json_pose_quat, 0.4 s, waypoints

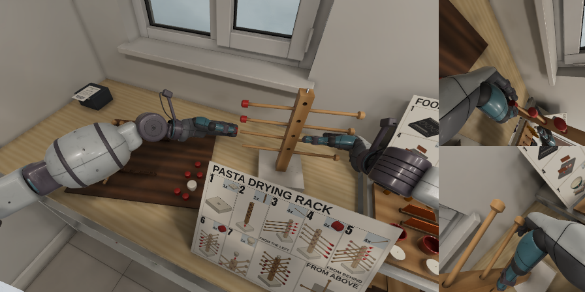R 734 -144 196, 43 82 -38, 69 -57 -46, 119, tips 21 -14 152, 30 130 153, 6 130 155. L 689 132 200, 11 -99 0, -70 -7 71, 12, tips 21 -40 153, 34 -73 155, 9 -73 154. Base. Head 17 48. Camera 190 23 685, 64 19 -74, 29 -96 0
{"right": {"position": [0.734, -0.144, 0.196], "rotation": [0.401, -0.797, -0.236, -0.385], "gripper": 0.119, "thumb": [0.021, -0.014, 0.152], "index": [0.030, 0.130, 0.153], "middle": [0.006, 0.130, 0.155]}, "left": {"position": [0.689, 0.132, 0.200], "rotation": [0.639, 0.665, -0.236, 0.306], "gripper": 0.012, "thumb": [0.021, -0.040, 0.153], "index": [0.034, -0.073, 0.155], "middle": [0.009, -0.073, 0.154]}, "base": [0.000, 0.000, 0.000], "head": [0.291, 0.835]}

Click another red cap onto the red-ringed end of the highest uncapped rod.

{"right": {"position": [0.734, -0.144, 0.195], "index": [0.030, 0.130, 0.154]}, "left": {"gripper": 0.000, "thumb": [0.023, -0.048, 0.151], "index": [0.033, -0.066, 0.152], "middle": [0.008, -0.069, 0.153]}}
